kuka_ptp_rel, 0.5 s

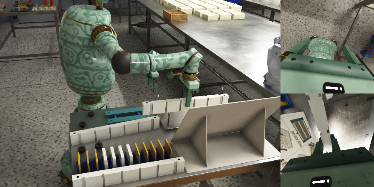R joints 26 90 -17 94 125 -110 40, 398 -560 939, -2 0 -100, 1 100 0, 24. L joints 26 -7 -36 94 62 -145 96, 412 13 736, 0 0 -100, 0 -100 0, 110. Torso joints 277. Base. Camera -66 -1527 1545, 22 85 -47, 97 -25 1

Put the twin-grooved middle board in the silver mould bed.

R: PTP_REL {A1 27.71, A2 -24.17, A3 -13.20, A4 -5.38, A5 -1.21, A6 -26.16, A7 23.72}
R: GRIP(0.0)
L: PTP_REL {A1 -0.04, A2 0.10, A3 -0.09, A4 0.05, A5 0.00, A6 0.11, A7 0.01}
